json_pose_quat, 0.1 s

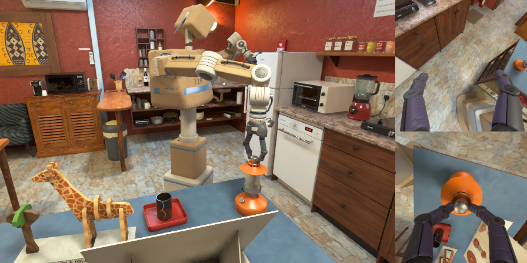R 503 -418 230, -1 0 -100, 83 -55 -1, 22, tips 0 -19 146, 0 19 146. L 364 329 473, 65 -20 -73, -10 -98 18, 126, tips 0 75 146, 0 -74 147. Base. Camera 669 -1259 614, -41 86 -32, 90 43 0
{"right": {"position": [0.503, -0.418, 0.230], "rotation": [0.002, -0.881, -0.473, 0.004], "gripper": 0.022, "thumb": [0.000, -0.019, 0.146], "index": [0.000, 0.019, 0.146]}, "left": {"position": [0.364, 0.329, 0.473], "rotation": [0.103, 0.931, -0.014, 0.350], "gripper": 0.126, "thumb": [0.000, 0.075, 0.146], "index": [0.000, -0.074, 0.147]}, "base": [0.000, 0.000, 0.000]}

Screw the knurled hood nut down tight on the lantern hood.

{"right": {"position": [0.504, -0.416, 0.230], "rotation": [0.003, -0.970, -0.245, 0.002], "gripper": 0.007, "thumb": [0.000, -0.014, 0.144], "index": [0.000, 0.011, 0.144]}, "left": {"position": [0.364, 0.330, 0.473], "rotation": [0.104, 0.931, -0.014, 0.350]}}
